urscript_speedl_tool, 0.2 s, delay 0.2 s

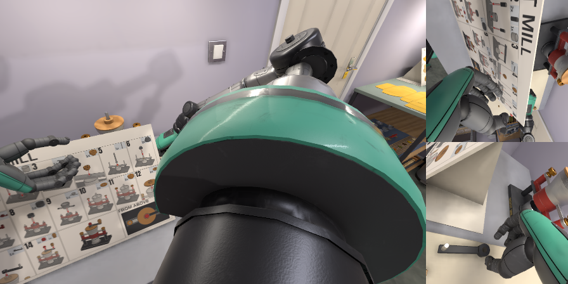R -143 500 504, 1 100 0, -99 1 -15, 20, tips 15 22 124, 15 71 126, 6 43 74, -10 40 66, -21 39 60. L -301 280 303, 53 17 83, 4 -98 18, 30, tips 15 -24 124, 21 -69 126, 4 -69 125, -12 -70 122, -28 -72 109. Base. Head -73 38. Camera 564, 3 62 78, 100 -4 0

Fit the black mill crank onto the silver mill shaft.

speedl(in_tool([-0.001, 0.000, 0.034, 0.00, 0.00, 0.15]), a=5) # right
rq_move(202) # right
set_thumb([0.000, 0.000, 0.000]) # right
set_index([0.000, 0.000, 0.000]) # right
set_middle([0.000, 0.000, 0.000]) # right
set_ring([0.000, 0.000, 0.000]) # right
set_little([0.000, 0.000, 0.000]) # right
speedl(in_tool([0.000, 0.000, 0.000, 0.00, 0.00, 0.00]), a=5) # left
rq_move(176) # left
set_thumb([0.000, 0.000, 0.000]) # left
set_index([0.000, 0.000, 0.000]) # left
set_middle([0.000, 0.000, 0.000]) # left
set_ring([0.000, 0.000, 0.000]) # left
set_little([0.000, 0.000, 0.000]) # left
set_base([0.000, 0.000, 0.00])
set_head([0.00, 0.00])
